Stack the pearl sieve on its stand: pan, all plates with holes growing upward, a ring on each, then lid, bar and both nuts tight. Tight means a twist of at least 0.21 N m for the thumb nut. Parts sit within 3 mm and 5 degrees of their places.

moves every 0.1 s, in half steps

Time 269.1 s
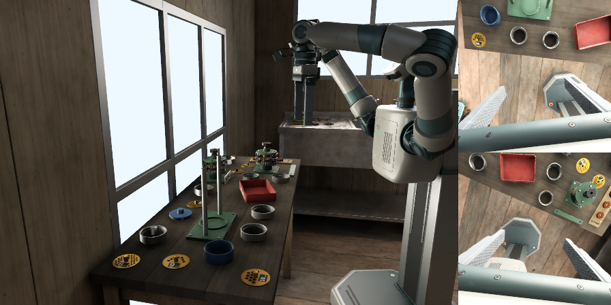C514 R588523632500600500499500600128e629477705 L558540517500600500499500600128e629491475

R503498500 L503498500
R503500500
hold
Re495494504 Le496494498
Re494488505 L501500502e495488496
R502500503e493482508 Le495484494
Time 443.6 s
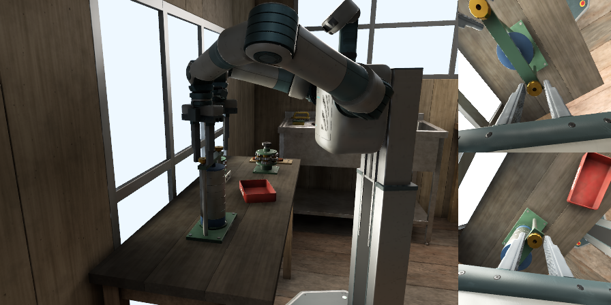C514 R489568542500600500596500527041e494491626 L479568500500600500580500440041e523482430

hold
hold
R502498503
hold
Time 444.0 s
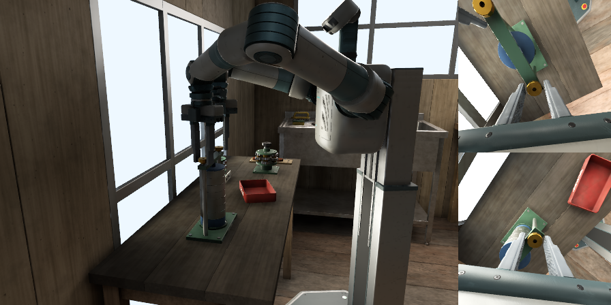C514 R489568541500600500596500529041e494491626 L479568500500600500581500442041e523482430

R502498503500524500460e502492499 L501498502500524500460
R502498503500566500500 L501498502500564500500
R501498502500602500500 L503498500500602500500
R501498502500624500500 L503498500500624500500e494522495
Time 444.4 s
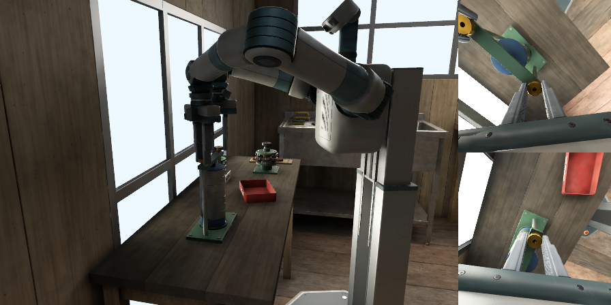C514 R490568541500600500600500501031e494489626 L479568500500600500562500421030e522484429

R501498502500632500500 L503498500500632500500
R501498502500634500500e511466494 L504498502500634500500
R501498502500636500500 L504498502500634500500
R501498502500636500500 L504498502500636500500e495522496
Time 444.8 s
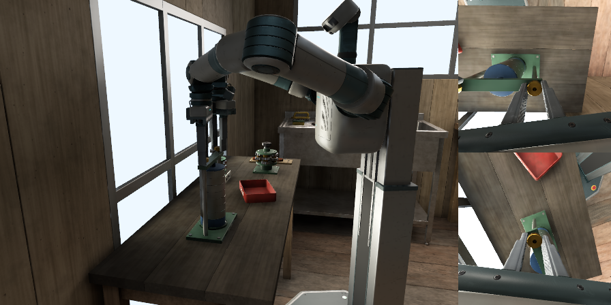C514 R490568541500600500566500425031e496483625 L479568500500600500481500402030e522487428

R501498502500636500500 L503498500500636500500
R501498502500636500500 L503498500500636500500
R501498502500634500500 L503498500500634500500e493522498
R501498502501634502500 L503498500500634500500
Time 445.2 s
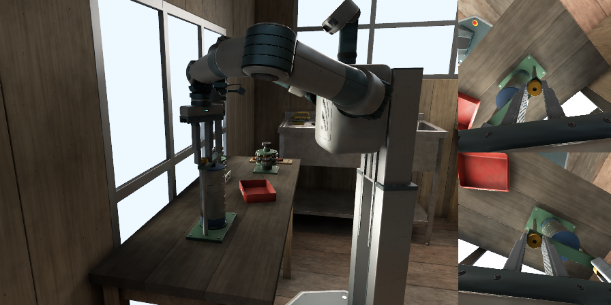C514 R490568541500600500495500400031e498477623 L479568500500600500418500443030e521491427

R501498502501634502500 L503498500500634500500
R501498502500636500500e519456479 L503498500500636500500e496520501
R501498502500636500500 L503498500499636498500
R501498502500636500500 L503498500499636498500
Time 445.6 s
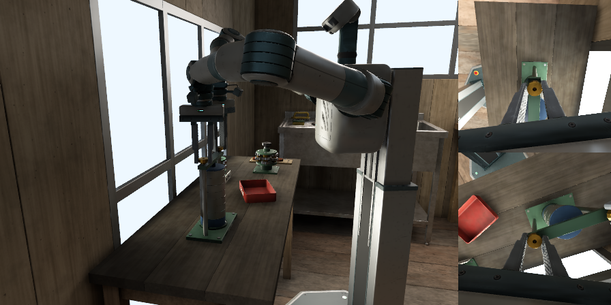C514 R490568541500600499426500432031e501470620 L479569501500600500401500517030e521494427

R501498502502612499500 L503498500500612500500
R501498502502570499500 L503498500500570500500
hold
hold
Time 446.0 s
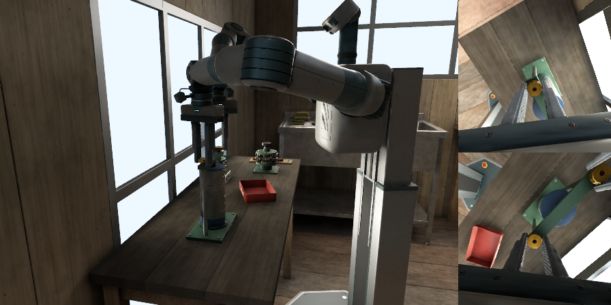C514 R490568541500600500406500466031e504465618 L479569501500600500416500554030e520497426

hold
R501498502500500500500
hold
hold
R501498502500458500510 L503498500499458498511e499486506
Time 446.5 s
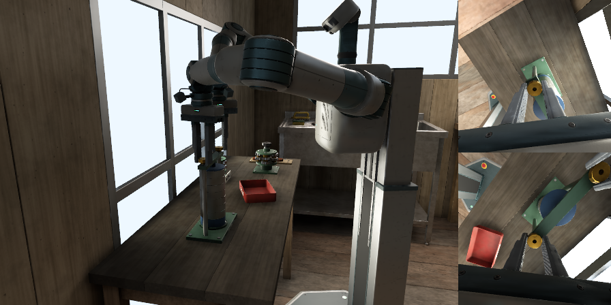C514 R490568541500600500406500466031e504465618 L479569501500600500416500554030e520497426

R501498502500414500500 L503498500500414500500
R501498502500380500500 L503498500500380500500
R502498503500370500500 L502496503500370500500
R502498503500366500500 L502496503500366500500e499484508
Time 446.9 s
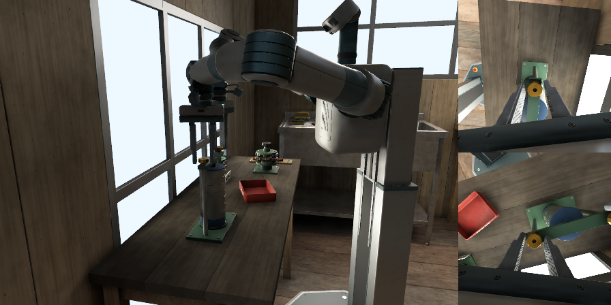C514 R490568541500600500445500416041e501471621 L479569500500600500400500492041e521494426

R502498503500366500500 L502498503500366500500
R501498502498366501500e482542513 L502496503500366500500
R501498502498366501500 L502498503500366500500
R504498502500366500500 L502498503498366501500e500478510
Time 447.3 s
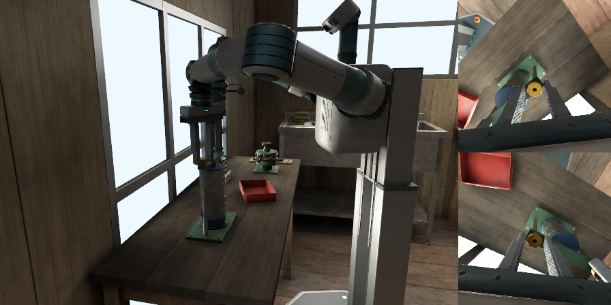C514 R489568541500600500519500402041e498478623 L479568500500600500434500425041e521491427

R504498502500366500500 L501498502498366501500
R502500503500366500500 L501498502500366500500
R502500503498366501500 L503498500500366500500e500480510
R501500502500366500500 L502496503500366500500
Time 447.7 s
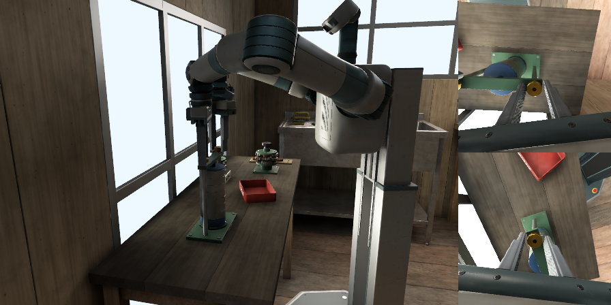C514 R489568541500600500582500443041e496484625 L479569500500600500504500400041e522487428

R501498502500366500500e489534506 L502496503500366500500
R502498503500366500500 L504498502500364500500
R504498502500372500500 L503498500498372501500e501478512
R504498502500408500500 L504498502498408501500
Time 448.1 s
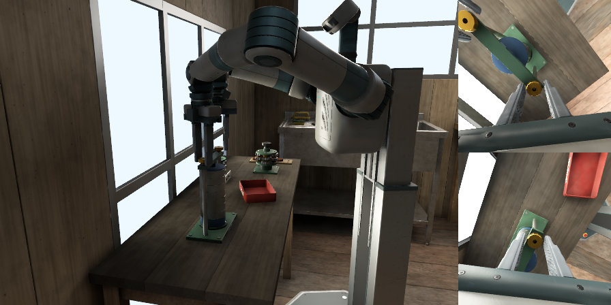C514 R489568541500600500599500514041e494490626 L479569500500600500571500430041e523484429

R503498500
L502498503500480500500
R501498502500494500500
hold
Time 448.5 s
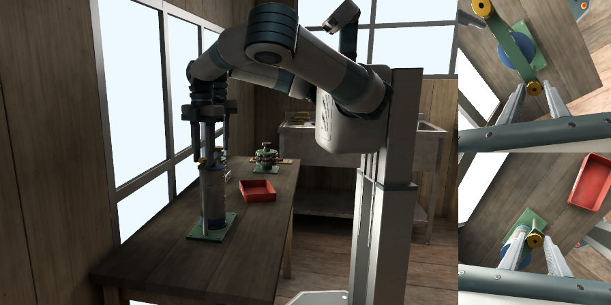C514 R489568541500600500596500528041e494491626 L479568500500600500581500441041e523482430

hold
hold
R504498502500544500460 L501498502500544500460
R504498502500586500500e505480496 L501498502500586500500
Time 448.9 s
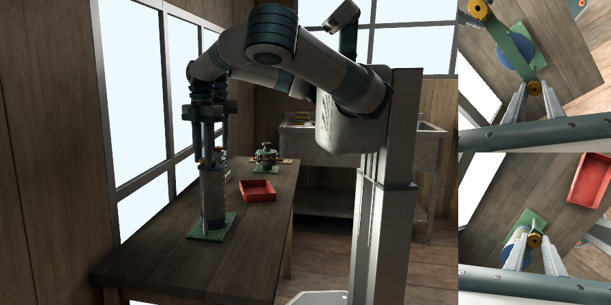C514 R490568541500600500599500517031e494491626 L479568500500600500573500432031e523482430

R501498502498620501500 L503498500500620500500
R501498502500630500500 L503498500500630500500e494522495
R501498502500634500500 L503498500500634500500
R501498502500634500500 L503498500500634500500
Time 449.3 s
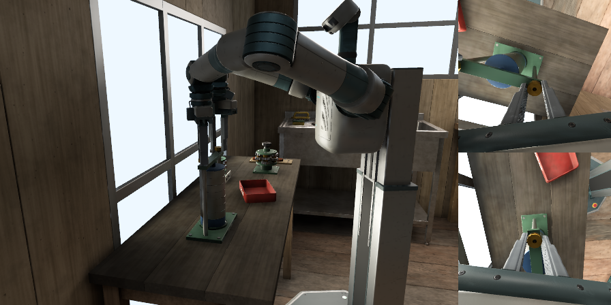C514 R490568541500600500584500446031e495486625 L479568500500600500509500400031e522486429

R501498502500634500500e511466492 L503498500500634500500e493522498
R501498502500634500500 L503498500500634500500
R501498502500634500500 L503498500500634500500
R501498502501634502500 L503498500500634500500
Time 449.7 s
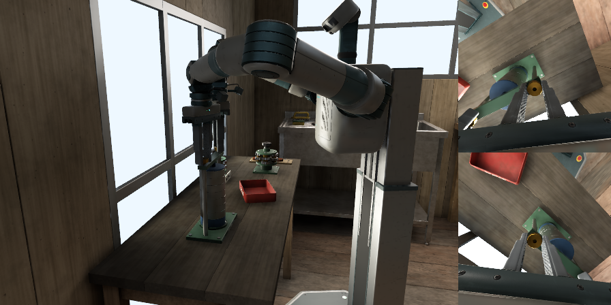C514 R490568541500600500523500403031e497480624 L479569500500600500437500422031e522490428

R501498502501634502500 L503498500500634500500e494520499
R501498502500634500500 L503498500500636500500
R501498502500634500500e519458481 L503498500500636500500
R501498502500636500500 L503496500500634500500
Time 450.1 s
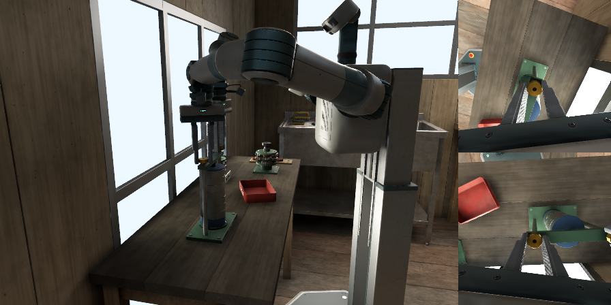C514 R490568541500600499458500409031e500474622 L479569500500600500402500479031e521493427

R501498502501636502500 L503496500500634500500
R501498502501628502500 L503496500499628498500e492516503
R501498502500592500500 L503496500500592500500
L503496500500550500500
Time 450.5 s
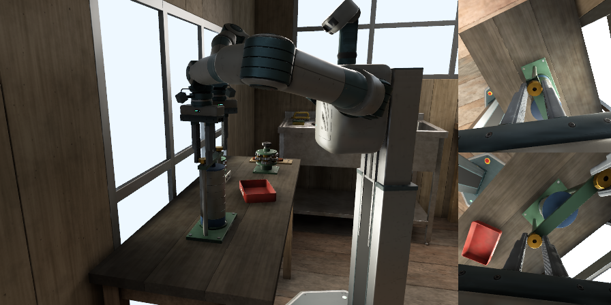C514 R490568541500600499407500463031e504466619 L479569500500600500414500551031e521496426

hold
hold
hold
hold
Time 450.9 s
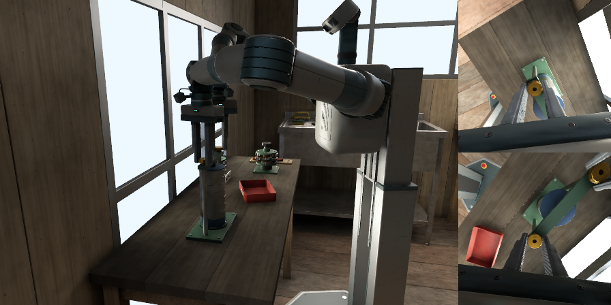C514 R490568541500600499406500467031e504465618 L479569500500600500416500555031e521496426

R501498502500458500510 L503496500500458500510
R501498502500414500500 L503496500500414500500e498490507
R502498503500380500500 L502498503500380500500
R502498503500370500500 L502498503500370500500e500480507
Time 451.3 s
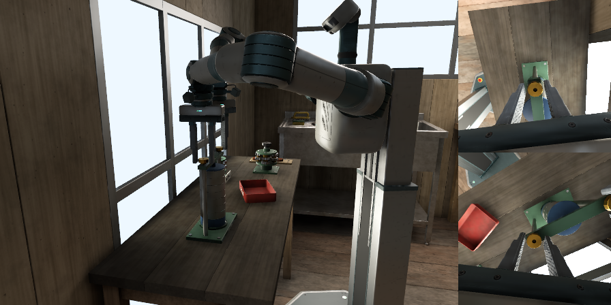C514 R489568541500600500431500428041e502469620 L479568500500600500401500511041e521495426

R502498503500366500500 L502498503500366500500
R503498500500366500500 L502498503500366500500
R503498500500366500500 L502498503500366500500
R501498502498366501500e484540512 L502498503500366500500e500480510
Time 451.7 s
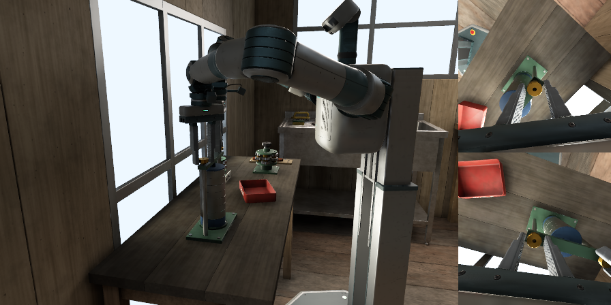C514 R490568541501600500500500400041e498477623 L479569500500600500421500439041e521492427

R502500503498366501500 L503498500500366500500
R502498503498366501500 L501496502500366500500
R504498502500366500500 L502496503500366500500
R502498503500366500500 L504498502500366500500e500478510
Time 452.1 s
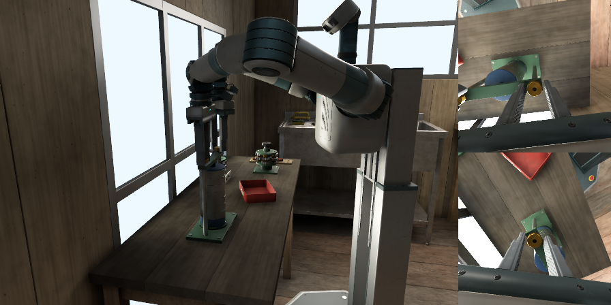C514 R490568541500600500570500428041e496483625 L479568500500600500485500401041e522489428

R501500502500366500500 L503498500500364500500
R501498502500366500500 L501498502498364501500
R502498503500366500500e491532504 L502498503498366501500
R504498502500372500500 L502498503500374500500e499478513
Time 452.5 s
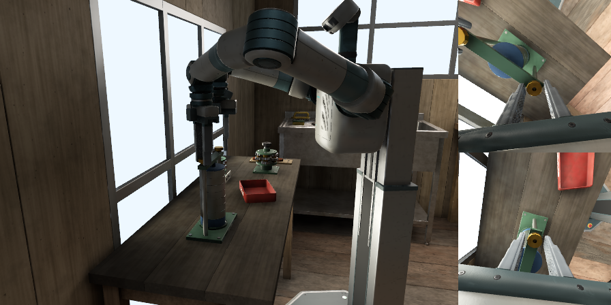C514 R489568541500600500600500497041e494489625 L479569500500600500559500419041e522485429

R502498503498408501500 L502496503500408500500
hold
R501500502500480500500
hold
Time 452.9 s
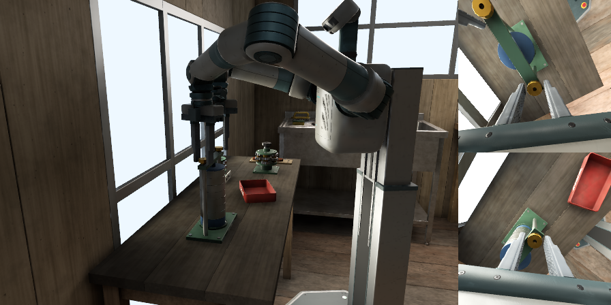C514 R489568542500600500596500528041e494491626 L479568501500600500580500441041e523482430

R503498500 L503500500
hold
R504498502500524500460 L503498500500522500460
R502498503500566500500 L502498503500564500500
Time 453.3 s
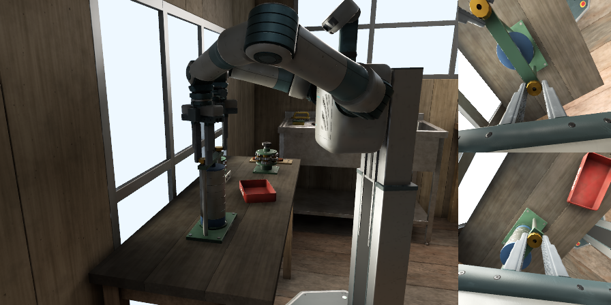C514 R490568541500600500598500522031e494491626 L479568500500600500577500436031e523482430

R501498502500602500500 L502498503500602500500
R501498502500624500500e508474497 L504498502500624500500e493524498
R501498502500632500500 L504498502500632500500
R501498502500634500500 L504498502500634500500
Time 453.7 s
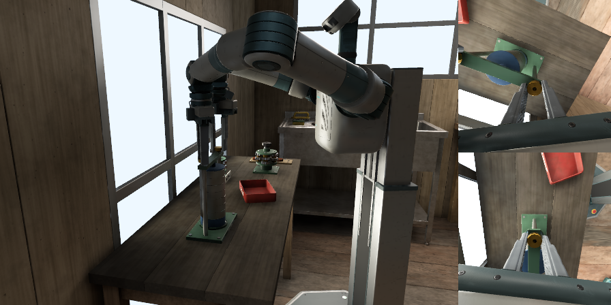C514 R490568541500600500589500455031e495487625 L479569500500600500519500402031e522486429

R501498502500634500500 L504498502500634500500
R501498502500634500500e511466492 L504498502500634500500e493522498
R501498502500636500500 L504498502500634500500
R501498502500636500500 L503498500500634500500
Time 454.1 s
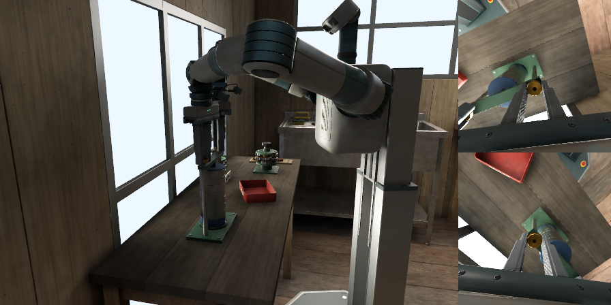C514 R490568541500600500533500405031e497481624 L479569501500600500445500417031e522489428

R501498502501634502500 L503498500500634500500e493520500
R501498502501634502500 L503498500500636500500
R501498502501634502500 L503498500500636500500
R501498502500634500500 L503496500500634500500
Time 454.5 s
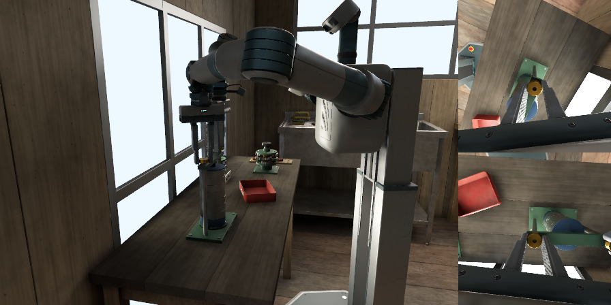C514 R490568541500600500458500409031e499475622 L479569501500600500402500479031e521493427

R501498502500634500500e520456480 L503496500500634500500e494518499
R501498502500636500500 L503496500500634500500
R501498502501612502500 L503496500500612500500
R501496502501572502500 L503496500500570500500
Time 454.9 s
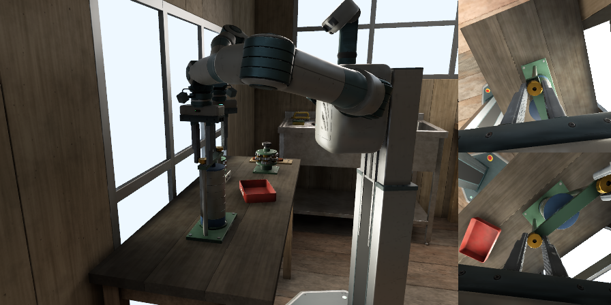C514 R490568541500600499409500459031e503467619 L479569501500600500412500547031e520496426

hold
hold
R501496502500502500500 L503496500500504500500
hold
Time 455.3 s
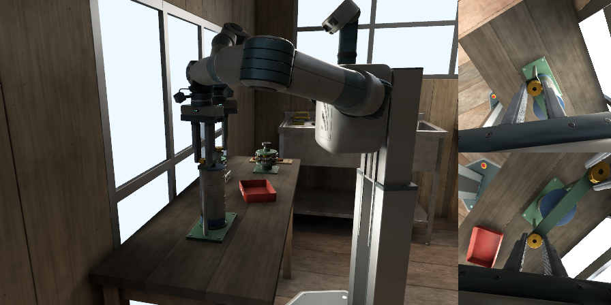C514 R490568541500600500405500467031e504465618 L479569501500600500416500555031e520497426

hold
hold
R501496502500456500510 L503496500500456500510e499490506
R501496502500414500500 L503496500500412500500
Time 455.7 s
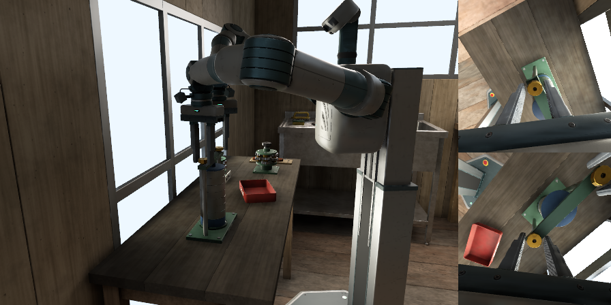C514 R489568541500600500407500463040e504466618 L479569500500600500414500551041e520496426

R503498500500380500500 L501496502498380501500
R502500503500370500500 L502498503498370501500
R502500503500366500500 L502498503500366500500e500482507
R502500503500366500500 L502500503500366500500
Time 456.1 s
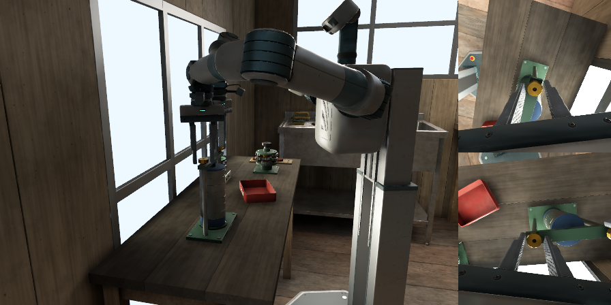C514 R489568541500600500462500407041e500474622 L479569500500600500404500473041e521493427

R504498502500366500500 L501498502500366500500
R501498502498366501500e484540512 L502498503500366500500e500482507
R501498502498366501500 L503498500500366500500
R502498503500366500500 L503496500498364501500
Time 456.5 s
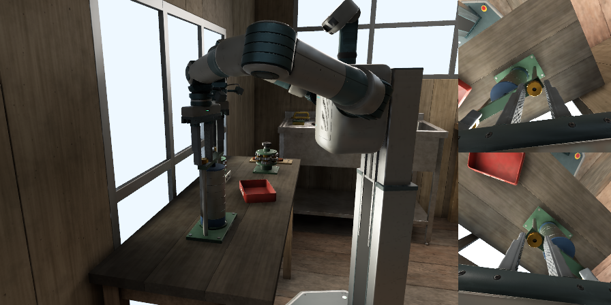C514 R489568541500600500538500407041e497480624 L479569500500600500449500414041e521490428

R504498502500366500500 L502496503498364501500e500480507
R502498503500366500500 L502498503498366501500
R502500503500366500500 L502498503500366500500e502478509
R501500502500366500500 L502498503500366500500
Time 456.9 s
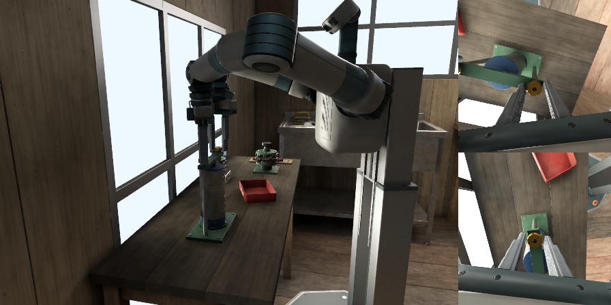C514 R489568541500600500587500451041e495486625 L479568500500600500514500401041e522487429

R502498503500366500500e491534504 L501498502500366500500
R503498500500372500500 L501496502498372501500
R503498500498408501500 L504498502498408501500
R504500502500448500500 L504498502
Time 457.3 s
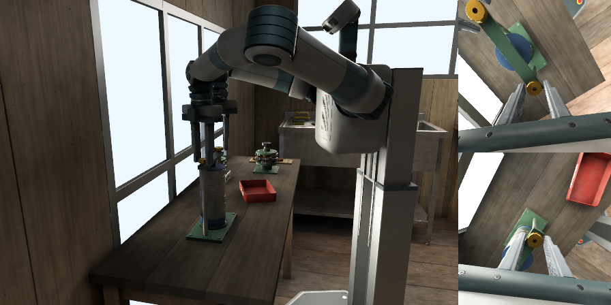C514 R490568541500600500597500523041e494491626 L479569500500600500578500437041e523483430

R502498503
hold
L501498502500498500500
hold
hold
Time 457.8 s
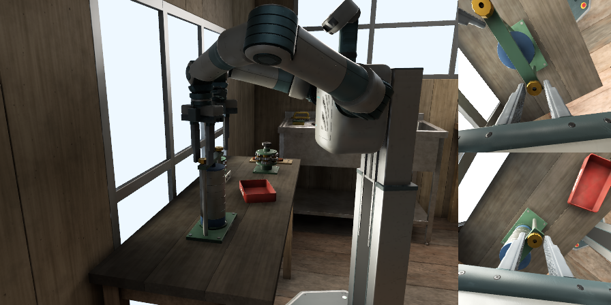C514 R489568541500600500596500528041e493492626 L479569500500600500581500441041e523483430

R501498502500544500460 L502498503500544500460e497506500
R501498502500586500500 L504498502500586500500
R503498500498620501500e508472497 L504498502500618500500
R501498502498630501500 L504498502500630500500
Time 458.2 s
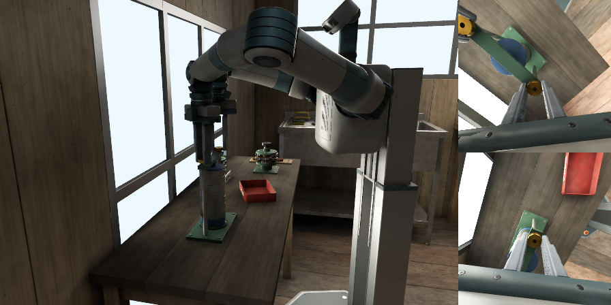C514 R490568541500600500600500492029e494489625 L479569500500600500554500416031e522484429

R501498502498634501500 L504498502500634500500
R501498502500634500500 L504498502500636500500e494524495
R501498502500636500500 L504496502500634500500
R501498502501636502500e512464489 L503496500500634500500
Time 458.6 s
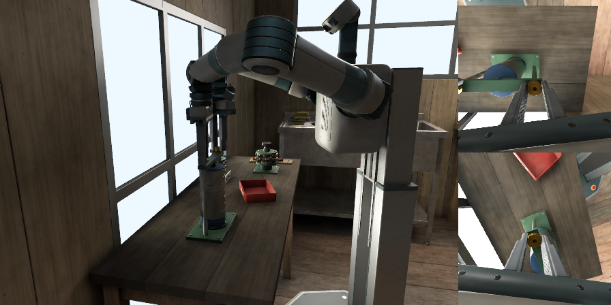C514 R490568541501600500566500425029e496484625 L479569500500600500480500402031e522488428

R501498502501634502500 L503496500500634500500
R501498502501634502500 L503496500500636500500e494520499
R501498502501634502500 L503496500499634498500
R501498502501636502500 L503496500499634498500
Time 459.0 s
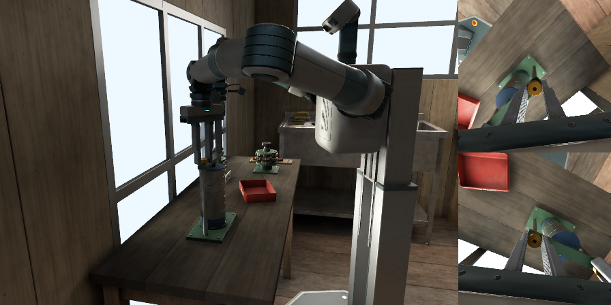C514 R490568541500600500495500400029e498478623 L479569501499600500417499444031e521492427

R501498502500636500500e517458483 L503496500499634498500e494520499
R501498502500634500500 L503496500500636500500
R501498502500634500500 L503496500500636500500
R501498502502628499500 L503496500499628498500e492516503
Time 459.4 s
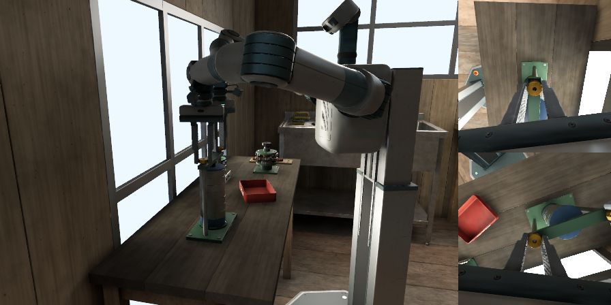C514 R490568541500600499427500432029e501470621 L479569501499600500401499517031e521495426

R501498502502592499500 L503496500499592498500
hold
R501496502500520500500
hold
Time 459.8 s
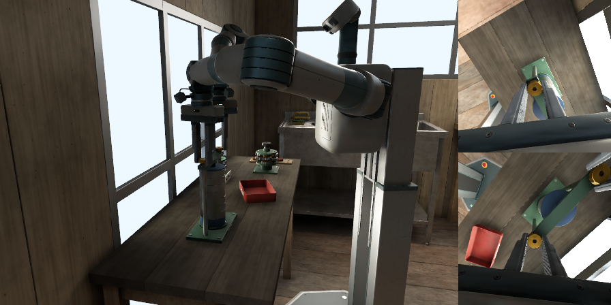C514 R490568541500600499406500466029e503466619 L479569501500600500416500554031e520496426

hold
hold
hold
R501496502502456499512 L503496500500458500510
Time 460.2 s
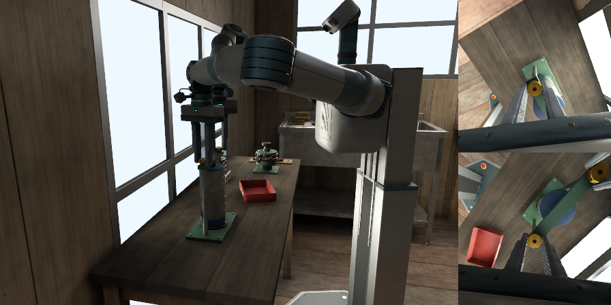C514 R490568541500600499406500467030e503466619 L479569501500600500416500554031e520496426

R501498502500412500500 L503496500500414500500
R502498503500380500500 L503496500500380500500e499484508
R502500503500370500500 L502498503500370500500
R502498503500366500500 L501498504500366500500
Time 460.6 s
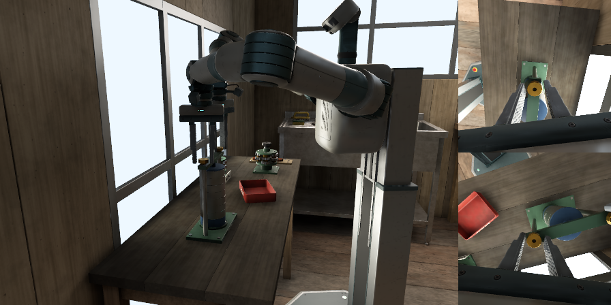C514 R489568541500600500445500416041e500472621 L479568500500600500400500492041e521494426

R502498503500366500500 L502498503500366500500e499482508
R502498503500366500500 L504498502500366500500
R502500503498366501500e486540511 L504498502500366500500
R503500500498366501500 L504498502500366500500e500480510
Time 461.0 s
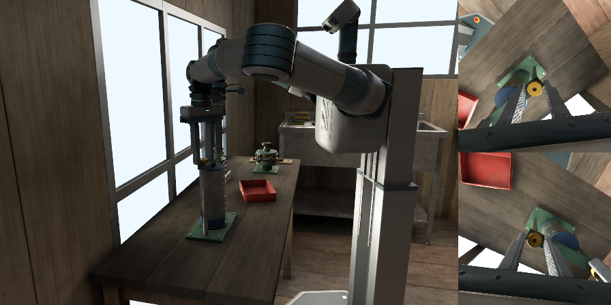C514 R489568541500600500519500402041e497479624 L479569500500600500434500425041e521491427

R504500502498366501500 L501498502500366500500
R501498502500366500500 L501496502500366500500
R502498503500366500500 L503498500500366500500
R501498502500366500500 L502498503500366500500e502478509
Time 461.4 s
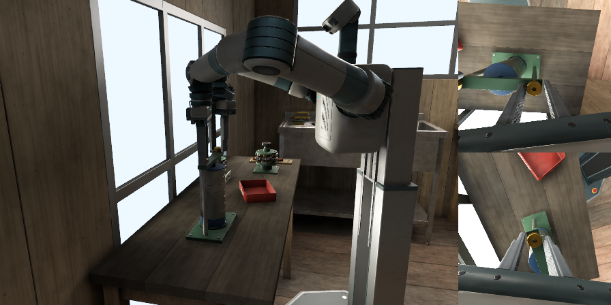C514 R490568541500600500576500435041e495485625 L479569500500600500495500400041e522488428

R501498502500366500500 L502498503498366501500
R502498503500364500500 L502498503498364501500
R502498503500372500500e492528503 L502496503498372501500
R504498502498408501500 L502496503500408500500
